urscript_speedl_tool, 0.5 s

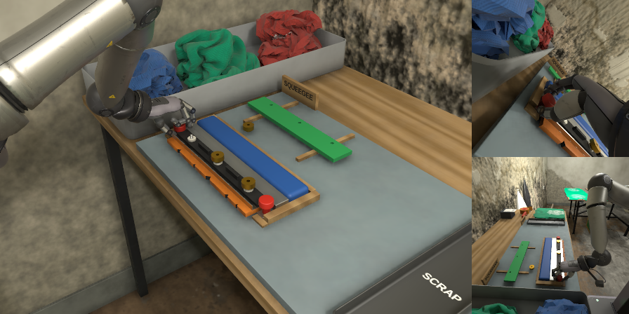R -141 541 902, 29 94 21, 77 -35 52, 25, tips 12 23 104, 20 60 105, 5 63 105, -8 34 55. Base. Camera 582, -2 57 82, 100 3 0

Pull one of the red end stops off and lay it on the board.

speedl(in_tool([0.000, 0.000, 0.000, 0.00, 0.00, 0.00]), a=5)
rq_move(222)
set_thumb([-0.001, 0.009, 0.001])
set_index([0.001, 0.005, 0.001])
set_middle([0.000, 0.005, 0.001])
set_ring([0.000, 0.000, 0.000])
set_base([0.000, 0.000, 0.000])
